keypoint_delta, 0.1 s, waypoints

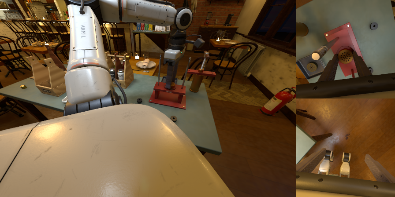R 368 132 -33, 0 100 0, 34 0 -94, 128. L 115 268 440, 0 100 -1, -51 -1 -86, 47. Base. Head 70 40. Camera 375, 0 64 77, 100 0 0

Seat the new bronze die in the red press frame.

R500500499 L500503500505500509495500491 B500500500 E496499
